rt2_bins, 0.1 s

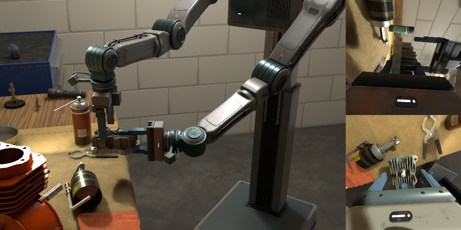R 813 -183 164, -1 0 -100, -87 -50 1, 94. L 790 -143 124, 49 -87 -1, 0 -1 100, 46. Camera 1632 598 709, -76 -51 -41, -56 83 -1

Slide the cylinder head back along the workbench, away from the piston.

0 127 130 128 123 125 128 37 128 128 128 128 128 128 172
